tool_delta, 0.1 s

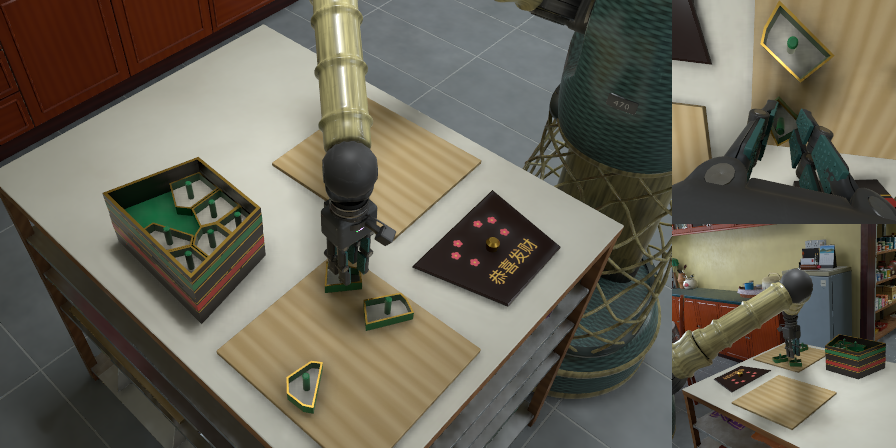R 20 974 784, 0 100 1, -79 1 -62, 28. Base. Camera 1049, 0 74 67, 100 0 0

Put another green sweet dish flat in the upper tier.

R498500513 B500500500
